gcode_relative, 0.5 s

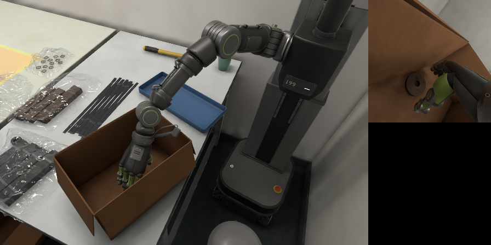R 642 -311 95, -2 -5 -100, 98 21 -3, 83, tips 16 -6 112, 25 103 108, 6 105 113, -12 105 108, -30 100 89. Camera 905 -10 797, -57 -33 -75, -52 85 2

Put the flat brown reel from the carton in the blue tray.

G91 G1 X11.8 Y4.3 Z-23.7
